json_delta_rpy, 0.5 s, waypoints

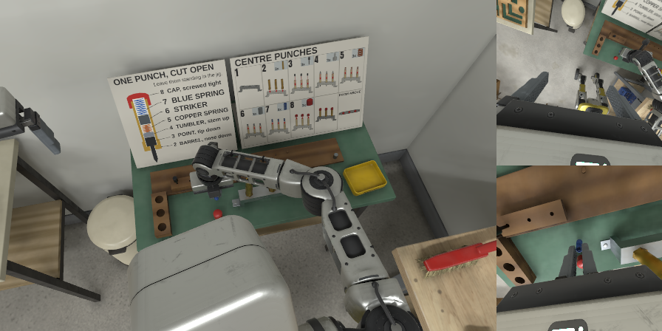R 526 -43 51, 0 -1 -100, -11 -99 1, 12. L 472 254 540, 0 0 -100, 0 -100 0, 110. Base. Camera 102 -10 1024, 44 -14 -89, -31 -95 0

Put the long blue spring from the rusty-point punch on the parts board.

{"right": {"position": {"x": -0.1, "y": 0.1, "z": -10.3}, "rotation": {"roll": 0.1, "pitch": -0.1, "yaw": 0.1}, "grip": 0.22}, "left": {"position": {"x": -0.3, "y": -0.2, "z": 0.1}}}
